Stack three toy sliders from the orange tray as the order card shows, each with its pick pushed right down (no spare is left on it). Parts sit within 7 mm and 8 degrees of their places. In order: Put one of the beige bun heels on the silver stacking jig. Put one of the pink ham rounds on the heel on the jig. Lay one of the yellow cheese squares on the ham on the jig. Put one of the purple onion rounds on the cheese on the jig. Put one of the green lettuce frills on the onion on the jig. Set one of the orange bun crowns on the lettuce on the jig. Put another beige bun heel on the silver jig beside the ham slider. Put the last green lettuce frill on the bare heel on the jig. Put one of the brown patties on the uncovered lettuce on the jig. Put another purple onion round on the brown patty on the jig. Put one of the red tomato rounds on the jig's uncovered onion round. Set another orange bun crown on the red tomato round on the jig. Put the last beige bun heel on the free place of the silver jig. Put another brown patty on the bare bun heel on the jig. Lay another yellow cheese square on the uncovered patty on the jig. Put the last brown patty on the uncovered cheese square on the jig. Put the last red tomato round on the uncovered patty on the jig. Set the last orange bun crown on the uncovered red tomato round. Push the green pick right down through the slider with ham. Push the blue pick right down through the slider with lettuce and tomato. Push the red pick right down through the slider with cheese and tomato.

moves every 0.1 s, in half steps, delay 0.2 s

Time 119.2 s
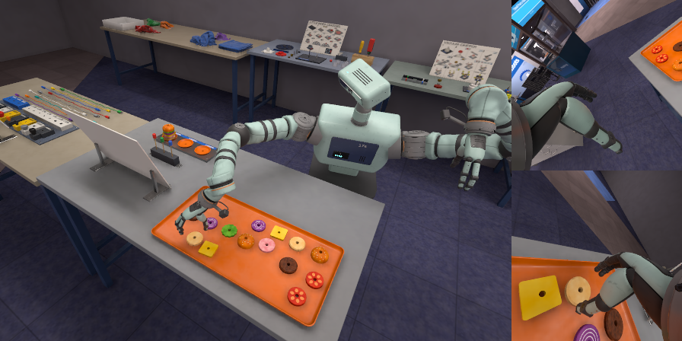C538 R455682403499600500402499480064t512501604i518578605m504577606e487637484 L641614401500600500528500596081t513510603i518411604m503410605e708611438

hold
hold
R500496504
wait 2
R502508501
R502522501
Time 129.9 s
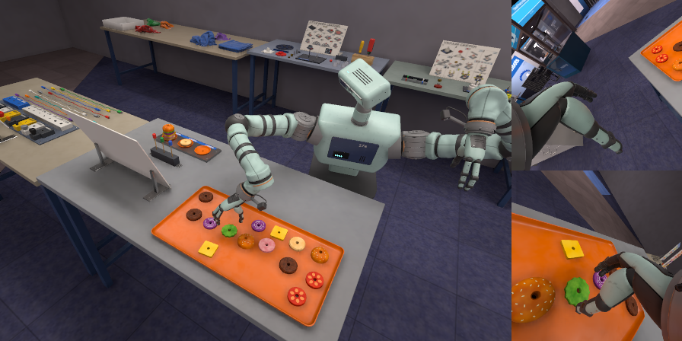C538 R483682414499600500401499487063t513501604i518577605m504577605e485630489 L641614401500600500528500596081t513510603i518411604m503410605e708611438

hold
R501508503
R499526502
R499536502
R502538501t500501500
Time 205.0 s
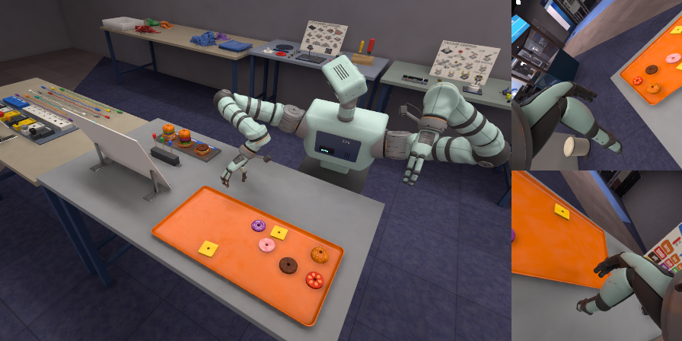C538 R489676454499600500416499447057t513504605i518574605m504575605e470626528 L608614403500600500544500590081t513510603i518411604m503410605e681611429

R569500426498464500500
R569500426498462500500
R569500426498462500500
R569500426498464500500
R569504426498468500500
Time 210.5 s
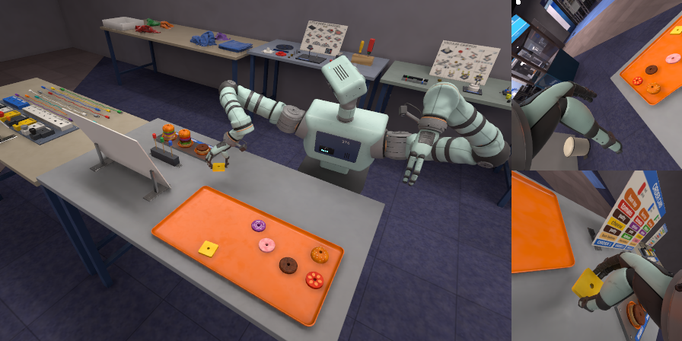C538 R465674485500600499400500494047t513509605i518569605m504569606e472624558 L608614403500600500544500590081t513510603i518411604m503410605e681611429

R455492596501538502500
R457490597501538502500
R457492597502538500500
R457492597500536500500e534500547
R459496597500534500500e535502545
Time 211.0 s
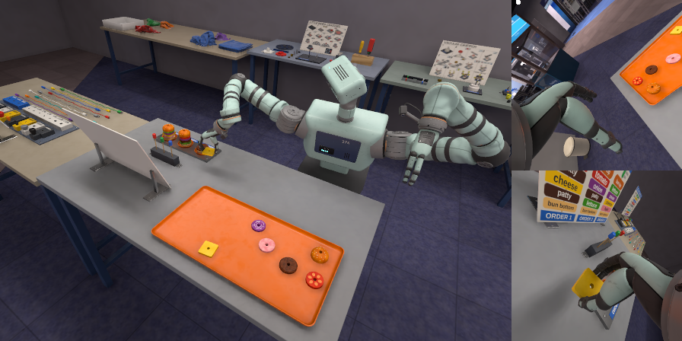C538 R452672511499600500404500529047t513509605i518569605m504569606e482622577 L608614403500600500544500590081t513510603i518411604m503410605e681611429

R461500596502530500500e534500539
R468508577502518500500
R478516552502508500500
R489514528
R498508510
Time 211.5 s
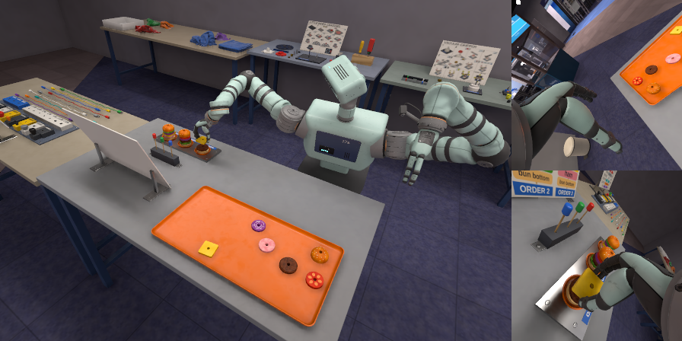C538 R441674535500600500414500552047t513509605i518569605m504569606e493622591 L608614404500600500544500590081t513510603i518411604m503410605e681611429

R501502502500500502500
hold
hold
hold
hold
R504496501
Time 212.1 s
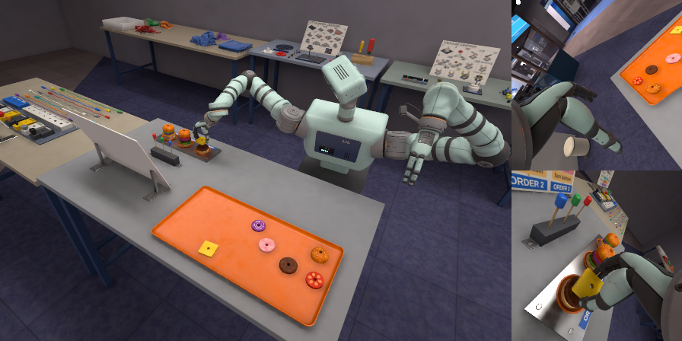C538 R441676536499600500414499552047t513509605i518569605m504569606e494622591 L608614404500600500544500590081t513510603i518411604m503410605e681611429

hold
R504496501
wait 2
R500512502
R498524501
R498526500
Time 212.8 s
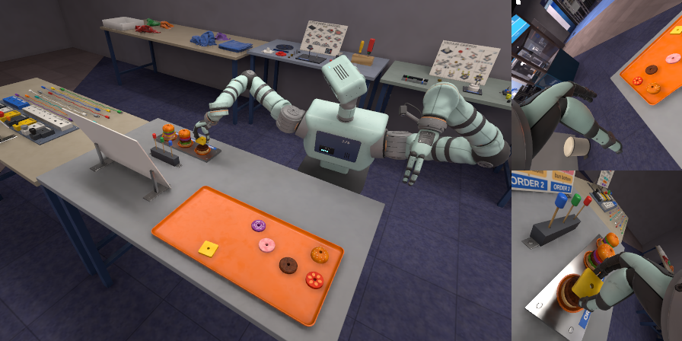C538 R441676536499600500414499552047t513509605i518569605m504569606e494622591 L608614403500600500544500590081t513510603i518411604m503410605e681611429

R500524500t501503500
R502514500t500501500i500499500
R504506501t500499500i500501500m500501500
R503500503t500499500i500502500m500502500
Rt500498500i500502500m500503500
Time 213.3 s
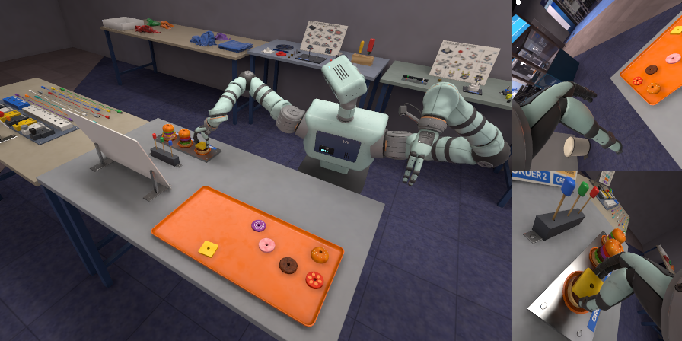C538 R440683536500600500414499552047t513509605i518569605m504569606e492622590 L608614403500600500544500590081t513510603i518411604m503410605e681611429

Rt500497500i500503500m500503500
Rt500496500i500504500m500504500
R502494500
R502476500
R505458495
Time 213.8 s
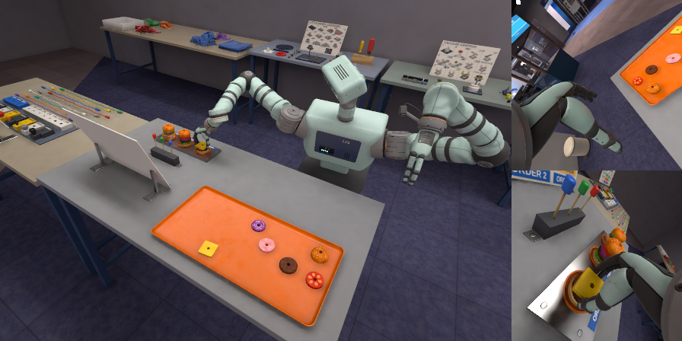C538 R440683536499600500414499552054t513506605i518573606m504573606e492622590 L608614403500600500544500590081t513510603i518411604m503410605e681611429

R517450469500496500500
R532450442500492500500t500497500i500504500m500503500
R543464420500484500500t500496500m500504500
R548482408500476500500e454504450
R550494407500474500500e452510444
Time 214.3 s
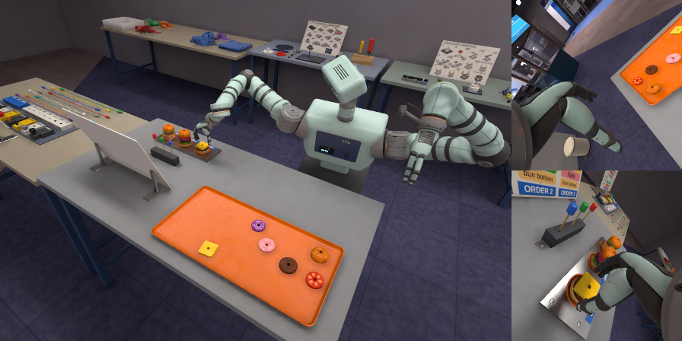C538 R444673529499600500413499549059t513504605i518575606m504575606e491620588 L608614404500600500544500590081t513510603i518411604m503410605e681611429

R552500407500472500500
R552502407500472500500
R552500407498474500500
R554502408499474498500
R556502408500472498500
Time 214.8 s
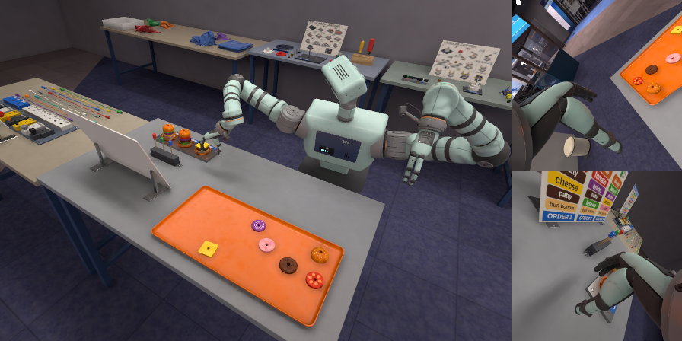C538 R457672503499600501404499526065t513500605i518578606m504579606e478622571 L608614403500600500544500590081t513510603i518411604m503410605e681611429

R556500410498472500500
R556500410498474500500
R558500411498474500500e488506403
R558502411498472500500e496504405
R557500413498472500500
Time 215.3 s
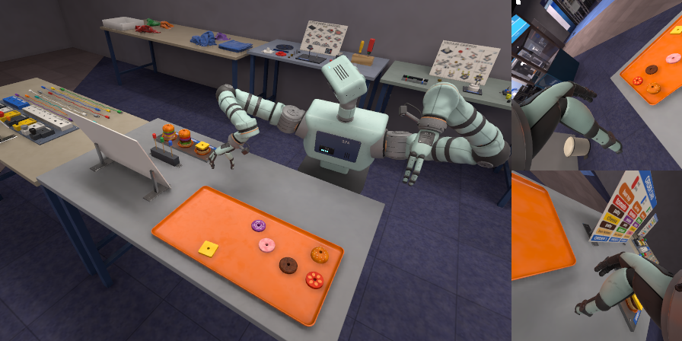C538 R472673477499600501400499501065t513500605i518578606m504579606e469626547 L608614403500600500544500590081t513510603i518411604m503410605e681611429

R557500413498472500500e511502408
R558500411498472500500e519494408
R558500411498474500500e525492409
R555500412498474500500e530492417
R555502412498472500500e532494423
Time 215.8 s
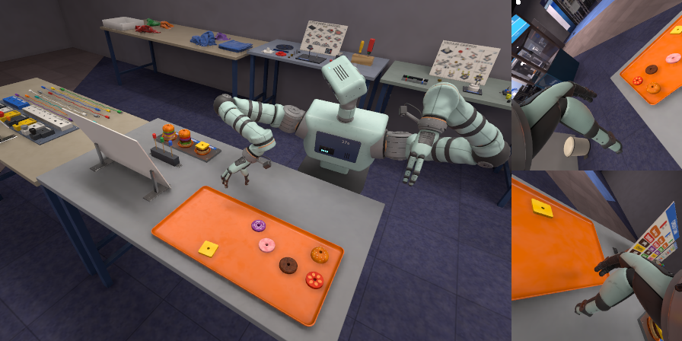C538 R488674452499600501403499475065t513500605i518578606m504579606e471625521 L608614403500600500544500590081t513510603i518411604m503410605e681611429

R556500410498472500500e537504422
R556500410498472500500e538518423
R555502412498472500500e543512428
R555502412496474499500e548506433
R555500412496474499500e549512438
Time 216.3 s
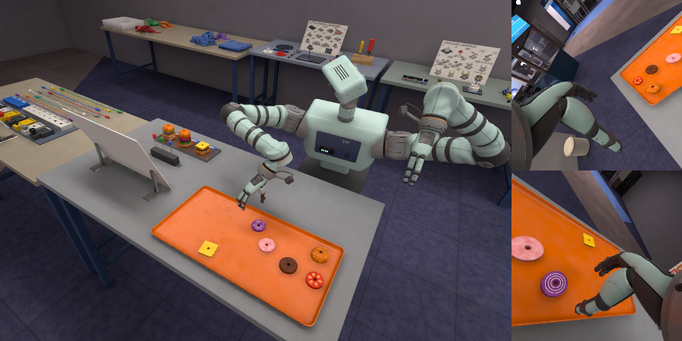C538 R504675427499600501413500451065t513500605i518578606m504579606e481625498 L608614403500600500544500590081t513510603i518411604m503410605e681611429

R553500412496472499500
R554500410496472499500
R553502412496474499500
R553506412496478499500
R550510417496482499500
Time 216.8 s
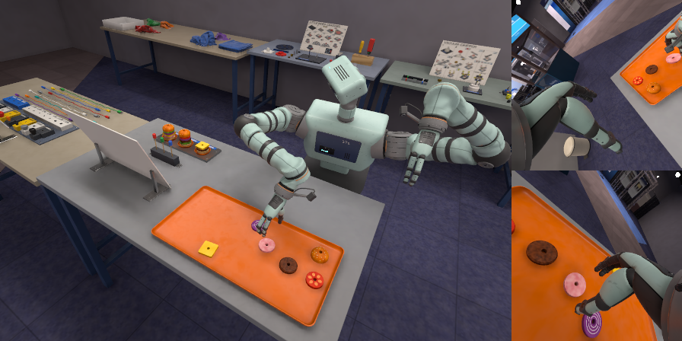C538 R522676399499600501430500429065t513500605i518578606m504579606e500629478 L608614403500600500544500590081t513510603i518411604m503410605e681611429

R537516437
R522522458498496501500
R509518479
R499508496496500499500
hold
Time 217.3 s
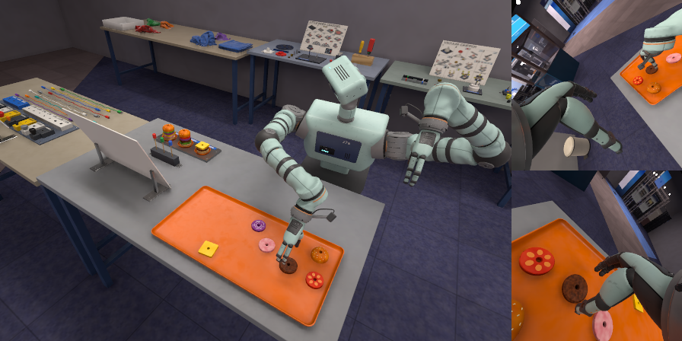C538 R533681381499600501438500422065t513500605i518578606m504579606e515634468 L609614403500600500544500590081t513510603i518411604m503410605e681611429

hold
R497498503
hold
hold
hold
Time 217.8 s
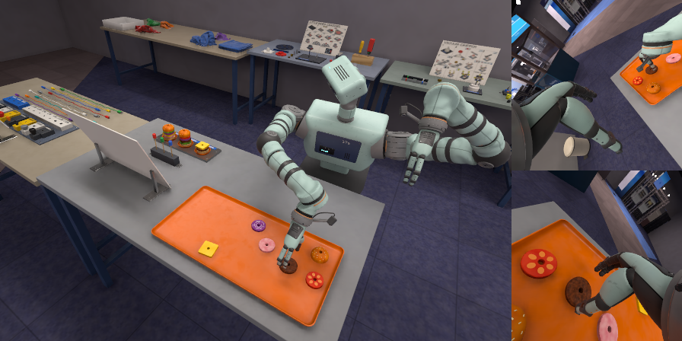C538 R533682380500600500438499421065t513500605i518578606m504579606e516635468 L609614403500600500544500590081t513510603i518411604m503410605e681611429

R497496505
R495496505
hold
hold
R501510504
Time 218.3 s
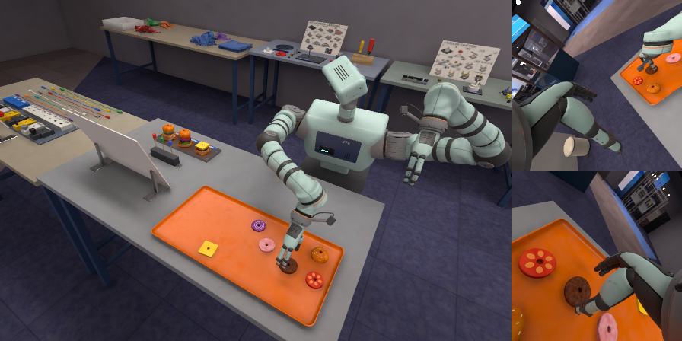C538 R532682380500600499438499422065t513500605i518578606m504579606e515635468 L609614403500600500544500590081t513510603i518411604m503410605e681611429

R501526504
R501534504
R499534504t500501500i500498500m500498500
R499526504t500507500i500496500m500495500
R499516504t500509500i500496500
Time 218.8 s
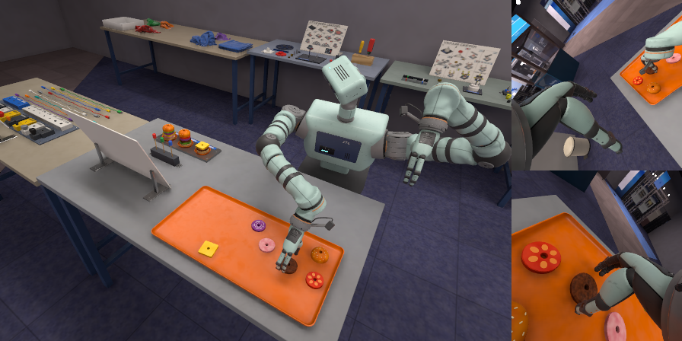C538 R532690381500600499438499421065t513500605i518578606m504578606e515639468 L609614403500600500544500590081t513510603i518411604m503410605e681611429

R501506504t500503500i500496500m500495500
Rt500503500i500496500m500495500
Rt500501500i500499500m500500499
Rt500504500i500499500
R500494502m500501500
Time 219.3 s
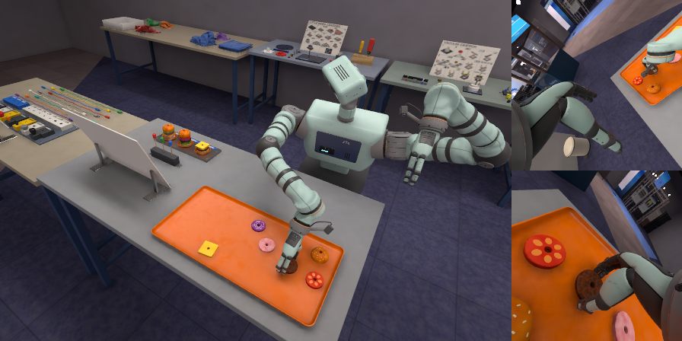C538 R532692381500600499438499422054t513506605i518573605m504572606e515641468 L609614403500600500544500590081t513510603i518411604m503410605e681611429

R499476504t500504500i500498500m500499500
R496456509m500498500
R483442529500502500500e472474514
R467436554500506500500i500497500
R454450575500514500500
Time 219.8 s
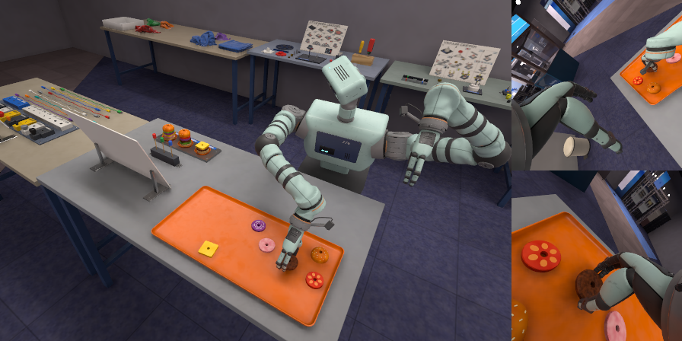C538 R532686382500600499438499422054t513507605i518574605m504573605e514638468 L609614403500600500544500590081t513510603i518411604m503410605e681611429

R444470590502524500500
R441482593502528500500
R443488594502528499500
R443490596502528499500
R441490595502528500500e447486562
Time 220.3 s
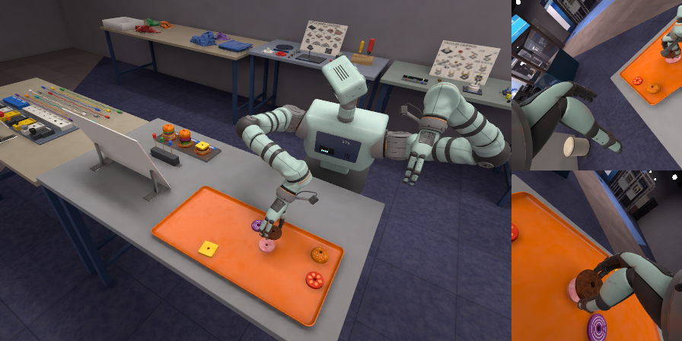C538 R518677403499600498425498434053t513507605i518573605m504573605e496627481 L608614403500600500544500590081t513510603i518411604m503410605e681611429

R441492595504528501500e453488561
R441492595504528501500e459486562
R441492595502528500500e462488565
R443492596502528499500
R443492596502528499500
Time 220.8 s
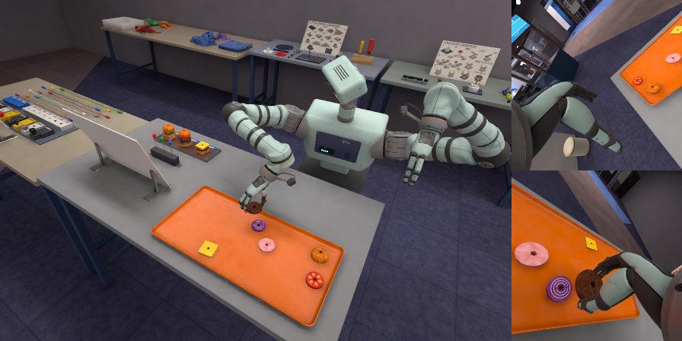C538 R502675429499600499411498455053t513507605i518573605m504573605e482622499 L608614403500600500544500590081t513510603i518411604m503410605e681611429

R443492594502528500500
R443492594504528501500
R441492595504528501500
R441492595502528500500
R443492596502528500500
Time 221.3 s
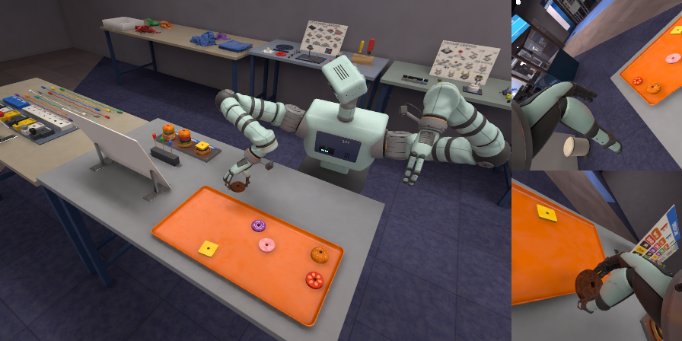C538 R487673454499600499402499480053t513507605i518573605m504573605e473619521 L608614403500600500544500590081t513510603i518411604m503410605e681611429

R443492594502528500500
R443492594502528500500
R445492596502528500500
R445490596502528500500
R445490596502528500500
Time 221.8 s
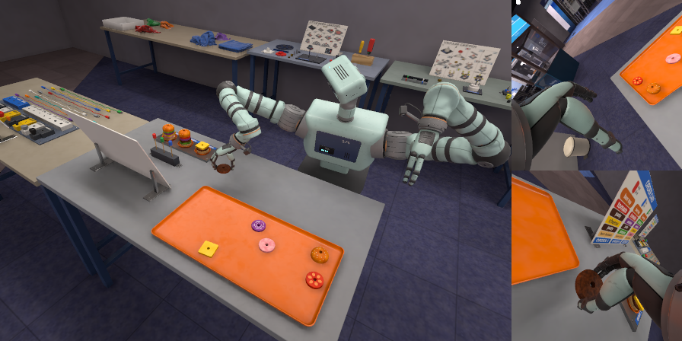C538 R469672482499600499400499508053t513507605i518573605m504573605e472621552 L608614403500600500544500590081t513510603i518411604m503410605e681611429

R447492596502528500500
R449492597502528500500t501504500i499498500
R451492597502528500500
R451492597502528500500
R450492599502528500500e544490557
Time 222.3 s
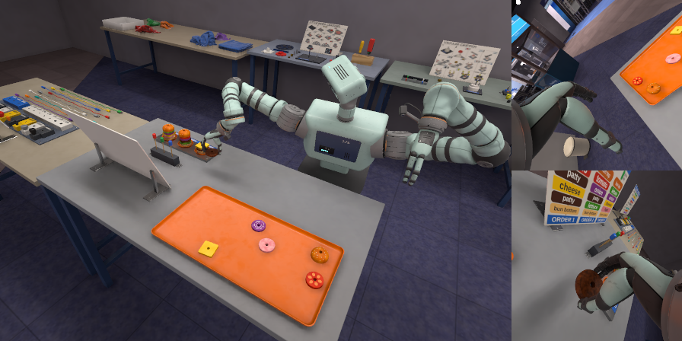C538 R456670506500600500405500531053t513507605i518573605m504573605e477624572 L608614403500600500544500590081t513510603i518411604m503410605e681611429

R450496599501526502500e549476553
R454498594501520502500e547480544
R466506574
R478516552500504500500
R488514526
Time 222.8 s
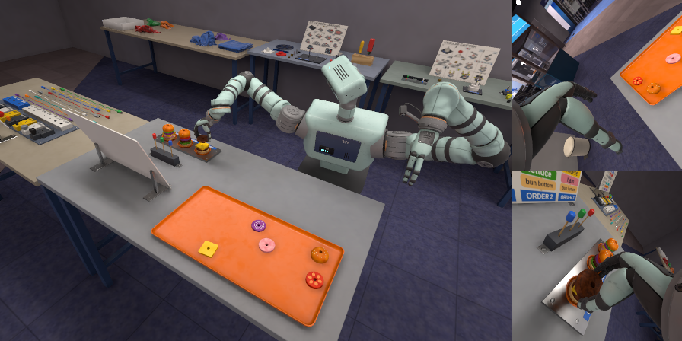C538 R443670532500600500414500551053t513507605i517574605m503573605e490622588 L608614404500600500544500590081t513510603i518411604m503410605e681611429

R498508508
hold
hold
hold
R501496502
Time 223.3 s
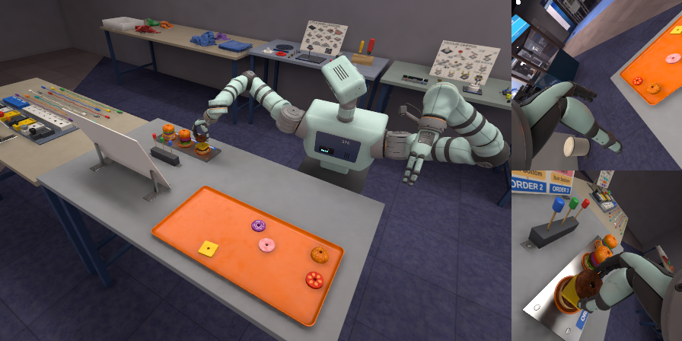C538 R441673536500600500414500552053t513507605i517574605m503573605e494623592 L608614403500600500544500590081t513510603i518411604m503410605e681611428

hold
R504496501
hold
Rt499503500i500497500
hold
R502498500
R502500500
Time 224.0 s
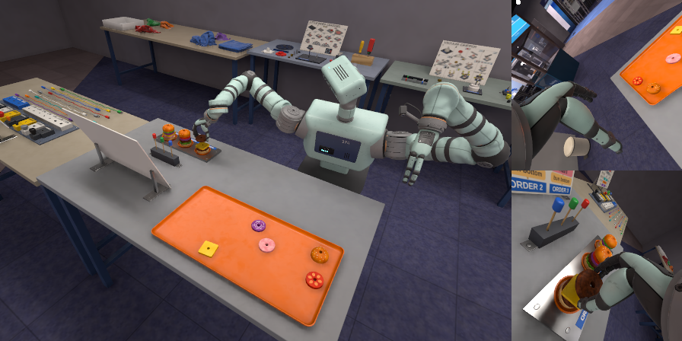C538 R441673536500600500414500552053t513507605i517574605m503573605e494623592 L608614403500600500544500590081t513510603i518411604m503410605e681611428

R504512499
R504524499500500502500
R502526500
R502524500t500503500i500498500e494492492
R502516500t500501500i500499500m500499500
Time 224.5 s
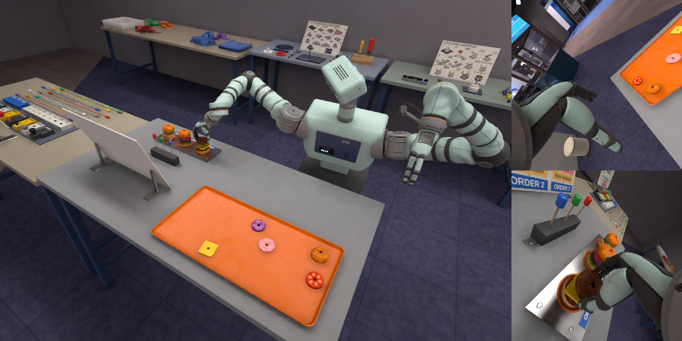C538 R441677536499600500414499552053t512507605i517573605m503573605e493623592 L608614403500600500544500590081t513510603i518411604m503410605e681611428

R501506502t500499500i500501500m500501500
Rt500499500i500501500m500502500
Rt500498500i500502500m500503500
Rt500497500i500503500m500503500
Rt500496500i500504500m500504500
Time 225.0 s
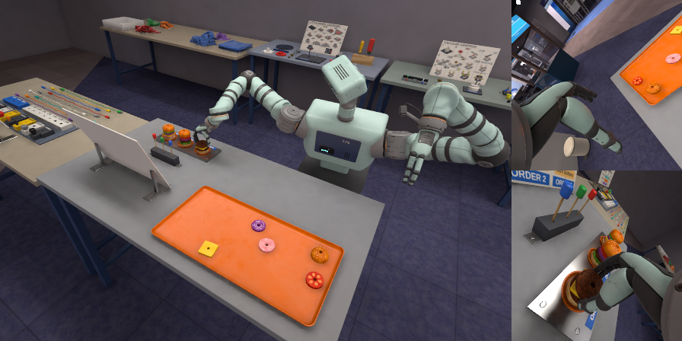C538 R441681536499600500414499552055t512506605i518574605m503574605e493622591 L608614403500600500544500590081t513510603i518411604m503410605e681611429

Rt500496500
R504492501
R504474499
R506456491500498500500
R521448464500494500500
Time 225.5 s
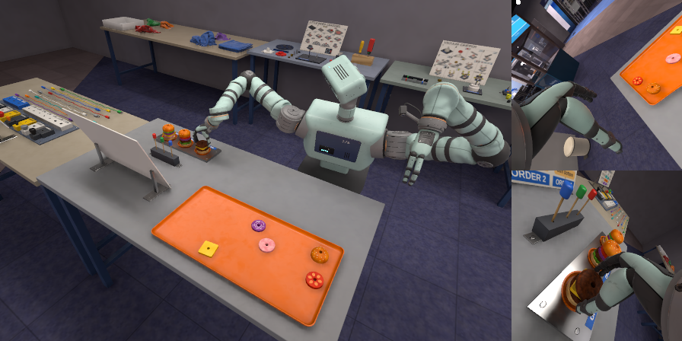C538 R441680536499600500414499552065t512501605i518578605m503578605e493622591 L608614403500600500544500590081t513510603i518411604m503410605e681611429

R536450434500490500500t500501500i500498500m500498500
R545468414502482500500t501503500i500497500e456500453
R549488403500474500500t500501500i500498500e450508443
R550498401500470500500t500503500i500497500m500498500
R551500403500470500500t500499500i500501500m500500501
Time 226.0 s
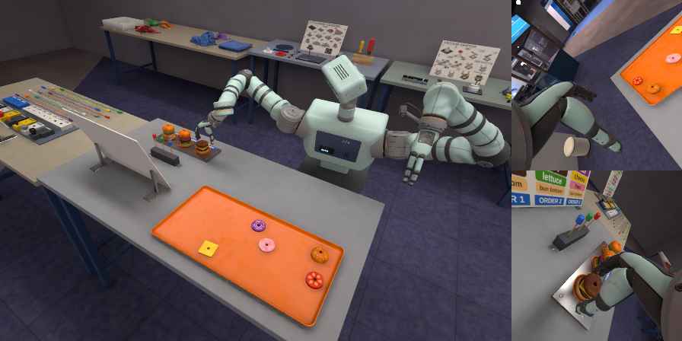C538 R448670523499600501410498544062t512502605i518577605m503577605e488620585 L608614403500600500544500590081t513510603i518411604m503410605e681611429

R555502404499470498500t500499500i500501500m500501500
R557502404499470498500m500501500
R557502404498470500500
R559502407498470500500
R562502408500470500500
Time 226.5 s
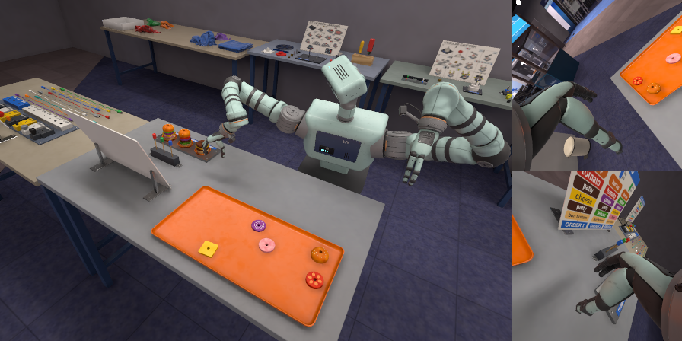C538 R464671493499600501401499515062t512502605i518576605m503577605e473623560 L608614403500600500544500590081t513510603i518411604m503410605e681611429

R564502408500470500500e483508397
R566502411498470500500e490508403
R566502413498470500500e497508405
R565502415498470500500e508502405
R565502413498468500500e515498407
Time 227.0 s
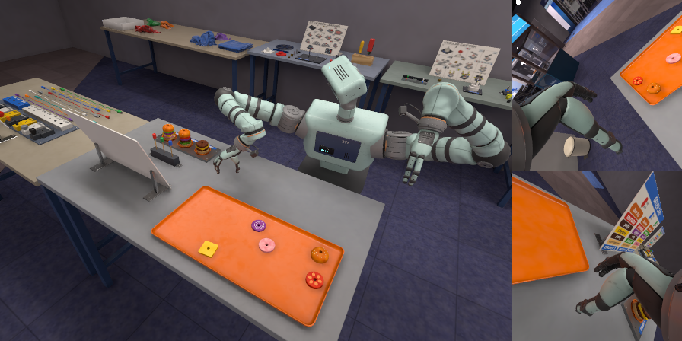C538 R479672469499600501401499489062t512502605i518577605m503577605e469626538 L608614403500600500544500590081t513510603i518411604m503410605e681611429

R566502411498468500500e521494408
R566502411498470500500e527498412
R566502413498470500500e532498417
R565502413499470498500e534500424
R564502412499470498500
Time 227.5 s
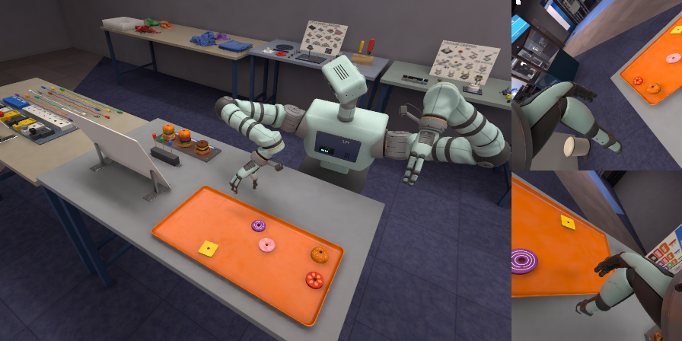C538 R499674442498600501409499458062t512502605i518577605m503577605e476624508 L608614403500600500544500590081t513510603i518411604m503410605e681611429

R564504412498470500500
R564502412496470499500e547510431
R564502412496470499500e552504436
R564500412496470499500e553514438
R564500412496470499500e555526441
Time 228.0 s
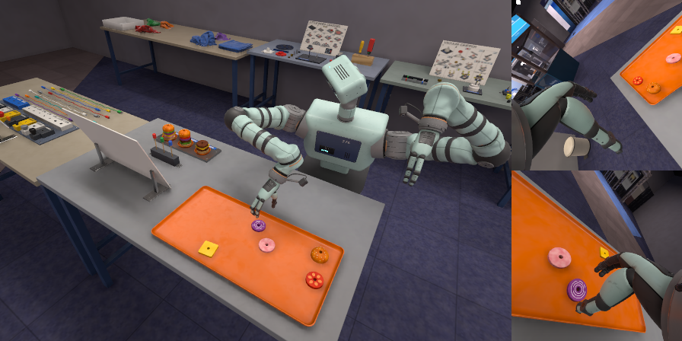C538 R515675419499600501423500437062t512502605i518577605m503577605e486625492 L608614403500600500544500590081t513510603i518411604m503410605e681611429

R561504414498468500500
R562504412498468500500
R562502412496470499500
R562502412496472499500
R562506412496476499500
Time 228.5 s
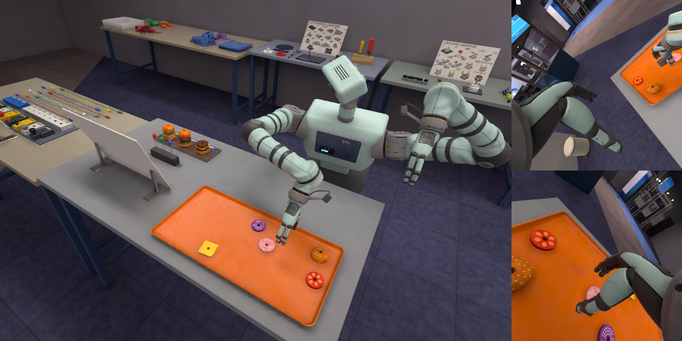C538 R535676392499600501447501415062t512502605i518577605m503577605e508631472 L608614403500600500544500590081t513510603i518411604m503410605e681611429

R558510417496480499500
R544518434
R528522457
R510516482
R499508498496500501500
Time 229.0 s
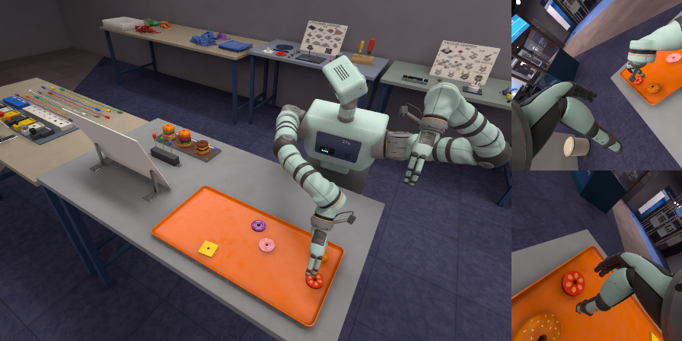C538 R551681370500600501462501407062t512502605i518577605m503577605e540639463 L609614403500600500544500590081t513510603i518411604m503410605e681611429

hold
hold
hold
hold
hold
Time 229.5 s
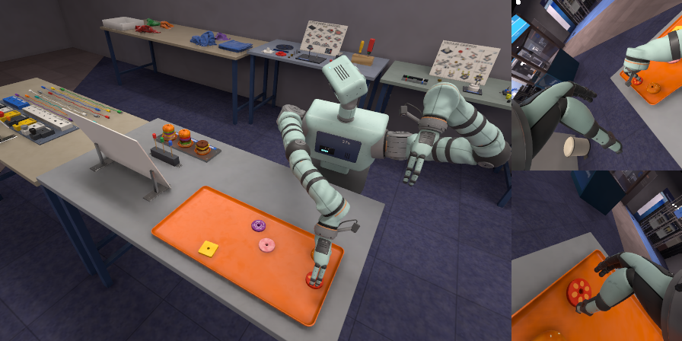C538 R552683368499600500462500407062t512502605i518577605m503577605e542640463 L608614403500600500544500590081t513510603i518411604m503410605e681611429

R496498507
R493510511
R493524513
R495532511
R498534508t500501500i500497500m500497500
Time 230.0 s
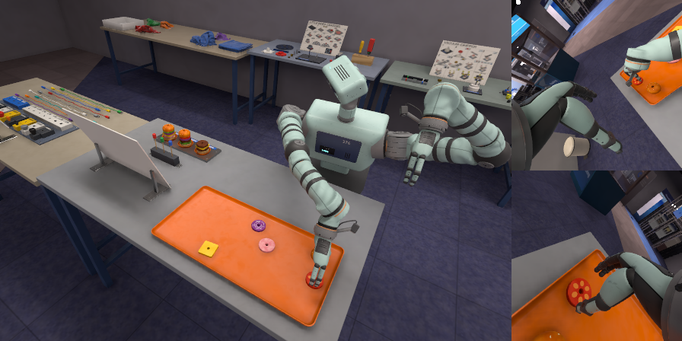C538 R551685368499600500462499407062t512502605i518577605m503577605e539642463 L609614403500600500544500590081t513510603i518411604m503410605e681611429

R499526506t500507500i500494500m500495500
R501516506t500509500m500495500
R501506506t500503500i500495500m500495500
Rt500499500i500495500m500495500
Rt500501500i500499500m500499500
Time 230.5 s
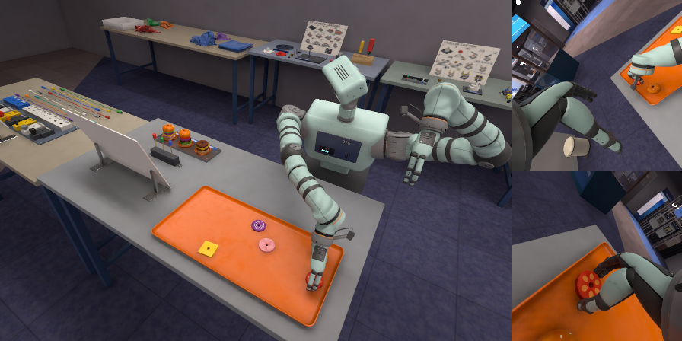C538 R551692369499600500462499407052t512507605i518572605m503573605e538645463 L609614403500600500544500590081t513510603i518411604m503410605e681611429

Rt501505500i500499500
R499494506
R497478505i500498500
R496458509498500500500t500504500i500497500m500499500
R483440531498502500500m500498500
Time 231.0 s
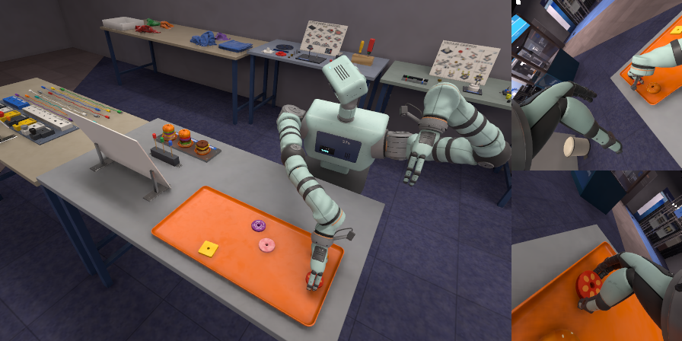C538 R551692369499600500462500407050t513508605i518571605m503571605e538645463 L609614403500600500544500590081t513510603i518411604m503410605e681611429

R465434553500504500500e403462519
R448448572500514498500
R439468584500524498500
R438482590502528499500
R438486590504528499500
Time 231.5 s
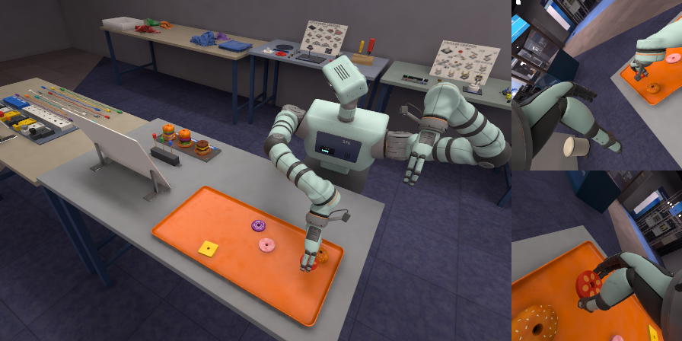C538 R543679380500600498455498411050t513508605i518571605m503570605e513634469 L608614403500600500544500590081t513510603i518411604m503410605e681611429

R438488590504528501500
R436490590502530500500e437480549
R436492590502530499500e441488550
R436492590504530499500
R436492590504530501500
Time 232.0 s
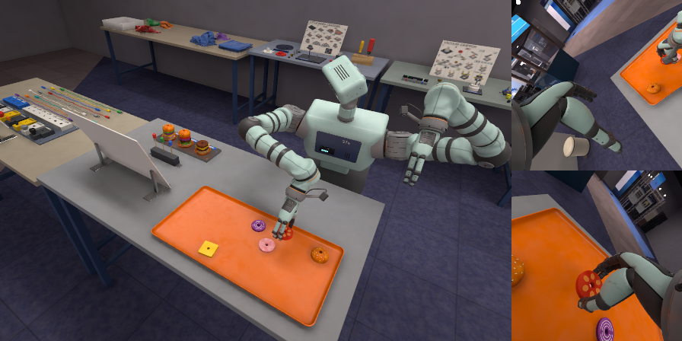C538 R527676402499600498435498424050t513508605i518571605m503570605e496627481 L609614403500600500544500590081t513510603i518411604m503410605e681611429

R436490590502530500500
R438490590502528500500
R438490588504528501500
R436490588504530499500
R436492588502530499500
